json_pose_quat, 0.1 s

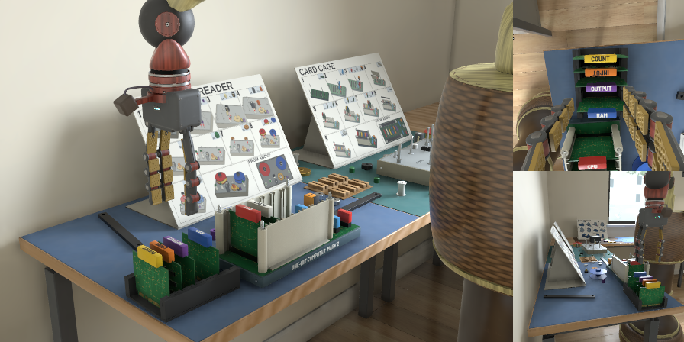R 457 466 181, 0 0 -100, 99 -13 0, 66. Base. Camera -224 1118 538, 59 -74 -32, -79 -62 -1
{"arm": {"position": [0.457, 0.466, 0.181], "rotation": [0.000, -0.750, -0.661, 0.001], "gripper": 0.066}, "base": [0.000, 0.000, 0.000]}

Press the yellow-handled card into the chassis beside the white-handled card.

{"arm": {"position": [0.467, 0.508, 0.177], "rotation": [0.000, -0.753, -0.658, -0.002]}}
